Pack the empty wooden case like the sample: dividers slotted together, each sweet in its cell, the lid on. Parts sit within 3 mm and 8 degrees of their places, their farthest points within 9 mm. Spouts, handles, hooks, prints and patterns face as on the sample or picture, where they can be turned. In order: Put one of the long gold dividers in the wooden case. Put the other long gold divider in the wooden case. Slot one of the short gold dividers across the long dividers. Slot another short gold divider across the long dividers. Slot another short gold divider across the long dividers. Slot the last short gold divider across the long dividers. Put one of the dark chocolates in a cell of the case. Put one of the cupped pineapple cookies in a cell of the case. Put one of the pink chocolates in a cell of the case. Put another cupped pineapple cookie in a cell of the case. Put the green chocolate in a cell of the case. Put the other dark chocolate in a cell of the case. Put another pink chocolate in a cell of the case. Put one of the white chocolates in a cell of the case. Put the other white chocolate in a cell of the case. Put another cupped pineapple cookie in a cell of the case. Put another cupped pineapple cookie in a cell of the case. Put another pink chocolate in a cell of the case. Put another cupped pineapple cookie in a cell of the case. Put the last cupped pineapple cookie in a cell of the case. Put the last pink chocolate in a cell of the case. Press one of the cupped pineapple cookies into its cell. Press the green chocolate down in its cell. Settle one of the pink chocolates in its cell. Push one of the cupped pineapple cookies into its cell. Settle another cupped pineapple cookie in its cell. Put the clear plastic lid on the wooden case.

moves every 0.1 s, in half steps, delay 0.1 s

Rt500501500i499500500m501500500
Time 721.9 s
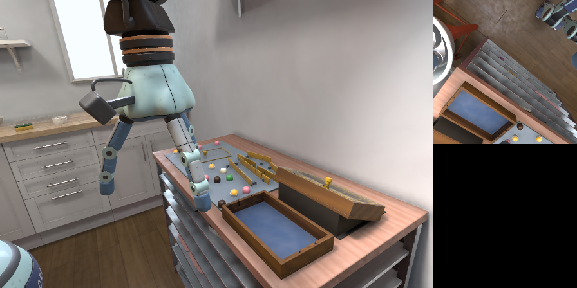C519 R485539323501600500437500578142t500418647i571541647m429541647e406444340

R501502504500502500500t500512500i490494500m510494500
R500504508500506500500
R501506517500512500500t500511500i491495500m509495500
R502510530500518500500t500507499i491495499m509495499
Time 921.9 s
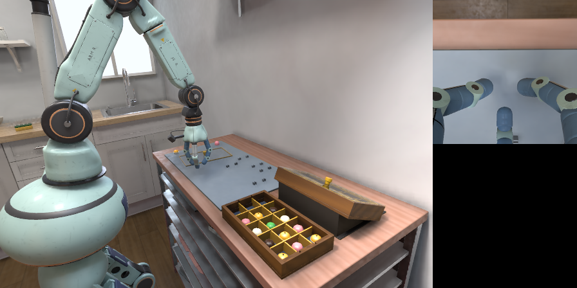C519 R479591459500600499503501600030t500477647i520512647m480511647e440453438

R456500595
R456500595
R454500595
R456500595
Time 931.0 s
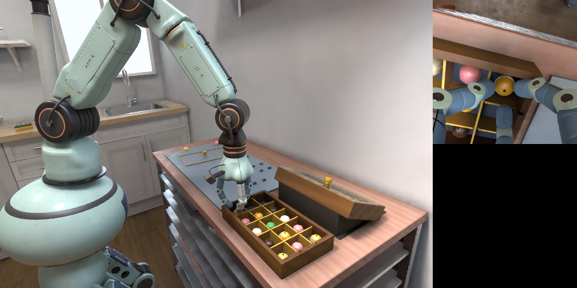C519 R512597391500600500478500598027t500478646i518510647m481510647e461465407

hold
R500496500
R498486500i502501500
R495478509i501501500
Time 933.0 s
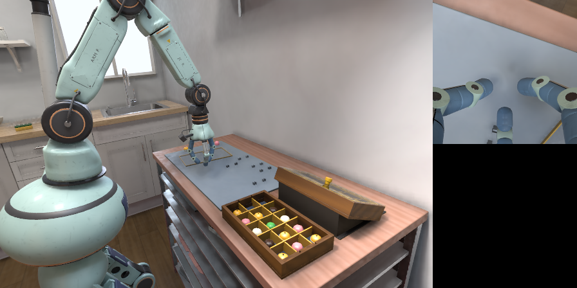C519 R485590463500600499471501596031t500477646i520512647m480512647e443456440

R463502600502498502500
R463500604502496500500
R463500602502496500500
R463500600
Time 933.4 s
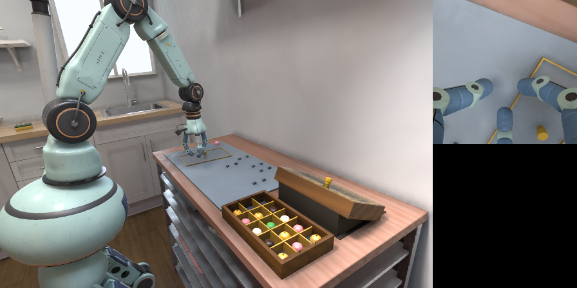C519 R476591486500600500468501595031t500477646i520512647m480512647e440458450

R463500600502498500500
R463500600500496500500
R463500600500496500500
R463502602502496500500
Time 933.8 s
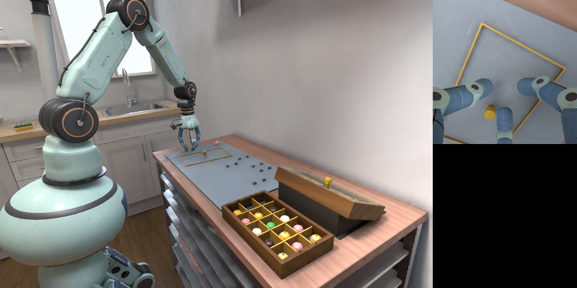C519 R468590508500600499466501594031t500477646i520512647m480512647e437462461

R464504598
R467508591502498500500
R473514575
R479520552502498500500
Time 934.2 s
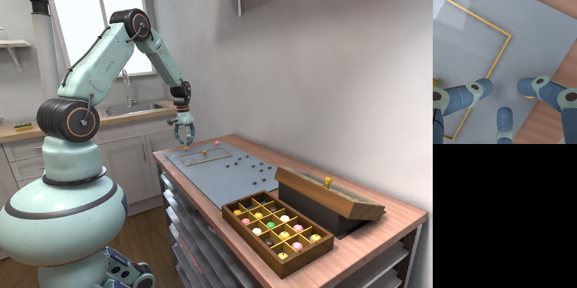C519 R459592532500600499464501593031t500477646i520512647m480512647e433471474

R488520529
R497514512
R500508502
hold
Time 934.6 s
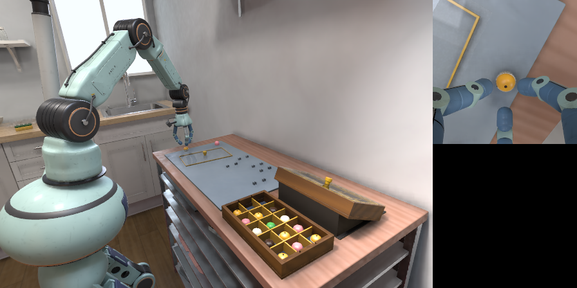C519 R456595538500600500463500593031t500477646i520512647m480512647e433474478

hold
hold
R498506500
R498514502
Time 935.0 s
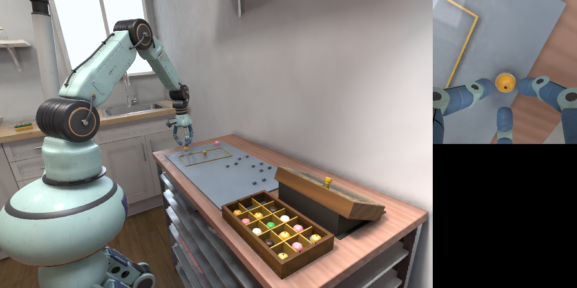C519 R456596537500600500464500593031t500477646i520512647m480512647e433474477

R498522502
R500524500
R500520500
R500514500
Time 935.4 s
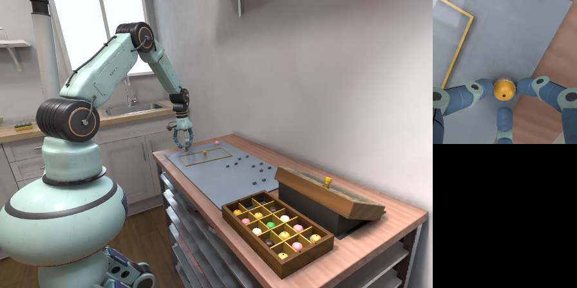C519 R456600538500600500463500593031t500477646i520512647m480512647e433477479

R500506500
hold
hold
Rt500505500i495497500m505497500
hold
